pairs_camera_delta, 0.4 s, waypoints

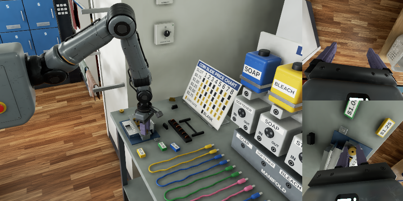R -29 149 1185, 1 86 51, -48 45 -75, 24. L -864 9 1475, 1 86 51, -93 19 -31, 94. Base. Camera 786, -1 -86 -51

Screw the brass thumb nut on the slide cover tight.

R: position x=-1 y=+0 z=+1 rotation rx=+0.9 ry=+42.9 rz=+25.5 grip=-24 | L: position x=+0 y=+0 z=+0 | base forward=+0 left=+0 turn_left=+0.0
